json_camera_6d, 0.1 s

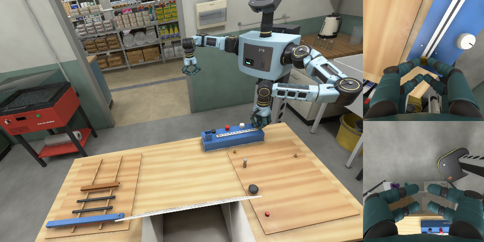R 74 -327 1315, 14 79 59, 99 -17 -1, 13, tips 19 -15 109, 19 14 109, -19 15 109, -19 -15 109. L 431 22 1007, 14 79 59, -56 -43 71, 11, tips 19 14 131, 19 -13 131, -19 -7 129, -19 8 129. Base. Camera 770, -14 -79 -60
{"right": {"position": [0.074, -0.327, 1.315], "rotation": [-0.093, -0.587, 0.804, 0.986, -0.169, -0.010], "gripper": 0.013, "thumb": [0.019, -0.015, 0.109], "index": [0.019, 0.014, 0.109], "middle": [-0.019, 0.015, 0.109], "ring": [-0.019, -0.015, 0.109]}, "left": {"position": [0.431, 0.022, 1.007], "rotation": [-0.818, 0.432, -0.380, -0.557, -0.429, 0.711], "gripper": 0.011, "thumb": [0.019, 0.014, 0.131], "index": [0.019, -0.013, 0.131], "middle": [-0.019, -0.007, 0.129], "ring": [-0.019, 0.008, 0.129]}, "base": [0.000, 0.000, 0.000]}

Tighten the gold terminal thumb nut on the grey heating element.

{"right": {"position": [0.074, -0.327, 1.315], "rotation": [-0.093, -0.588, 0.804, 0.986, -0.169, -0.010], "gripper": 0.012, "thumb": [0.019, -0.014, 0.109], "index": [0.019, 0.014, 0.109], "middle": [-0.019, 0.014, 0.108], "ring": [-0.019, -0.014, 0.108]}, "left": {"position": [0.433, 0.025, 1.003], "rotation": [-0.945, 0.287, -0.156, -0.294, -0.537, 0.791], "gripper": 0.000, "thumb": [0.019, 0.011, 0.130], "index": [0.019, -0.006, 0.128], "middle": [-0.019, -0.008, 0.129], "ring": [-0.019, 0.009, 0.129]}, "base": [0.000, 0.000, 0.000]}
